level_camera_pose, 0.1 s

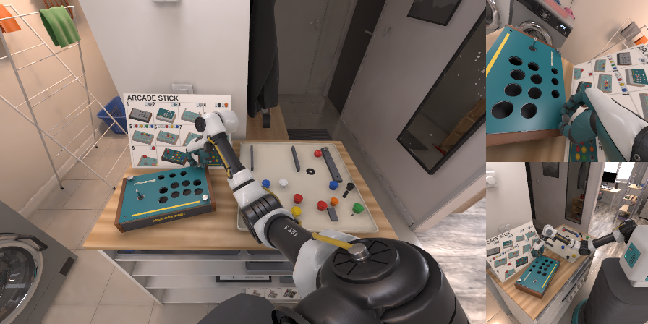R -158 535 548, 1 100 -1, -97 1 23, 14, tips 15 33 124, 23 62 125, 7 63 125, -10 40 63, -21 39 57. Base. Head -38 42. Camera 611, 1 69 73, 100 -2 0
R460634387501600499403501523014t500500500i500500500m500500500r500500500l500500500 B500500500 E500500

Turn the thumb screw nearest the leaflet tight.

R460634387500600500425500566000t501511496i499494498m499492496r500500497l501501498
